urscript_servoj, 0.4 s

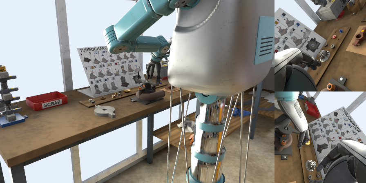R joints 19 46 -20 123 57 -76 -5, 404 -216 202, 0 0 -100, 71 70 0, 11, tips 15 29 124, 15 65 125, 6 44 75. L joints 60 11 -96 102 20 -74 77, 385 -59 107, 0 0 -100, -92 39 0, 96, tips 15 12 123, 24 -104 125, 6 -106 125. Torso joints 455. Base. Camera -413 838 406, 69 -66 -30, -69 -72 0
servoj([0.3246, 0.7945, -0.3438, 2.1383, 0.9887, -1.3259, -0.0869]) # right
rq_move(227) # right
set_thumb([0.015, 0.029, 0.124]) # right
set_index([0.015, 0.065, 0.125]) # right
set_middle([0.006, 0.044, 0.075]) # right
servoj([1.0458, 0.1993, -1.6788, 1.7721, 0.3530, -1.2987, 1.3410]) # left
rq_move(0) # left
set_thumb([0.015, 0.012, 0.123]) # left
set_index([0.024, -0.104, 0.125]) # left
set_middle([0.006, -0.106, 0.125]) # left
set_torso([0.455])
set_base([0.000, 0.000, 0.0000])

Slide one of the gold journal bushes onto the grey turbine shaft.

rq_move(226) # right
set_middle([0.006, 0.044, 0.074]) # right
servoj([1.0804, 0.2085, -1.6425, 1.8321, 0.3986, -1.3558, 1.3259]) # left
rq_move(58) # left
set_thumb([0.015, -0.005, 0.124]) # left
set_index([0.023, -0.092, 0.125]) # left
set_middle([0.006, -0.093, 0.125]) # left
